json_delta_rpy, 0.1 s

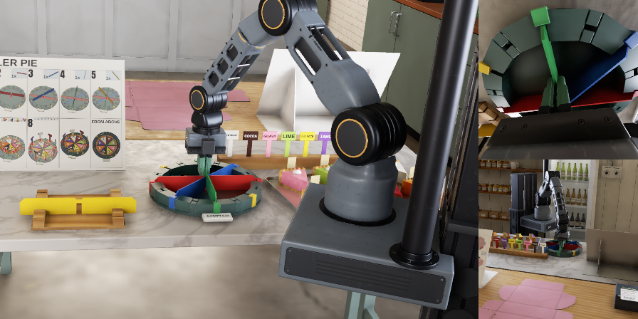R 466 -248 50, 0 0 -100, -89 -46 0, 2. Base. Camera 0 1353 721, 21 -91 -36, -96 -26 8

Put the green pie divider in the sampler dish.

{"arm": {"position": {"x": 0.0, "y": 0.0, "z": -2.1}, "grip": 0.00}}
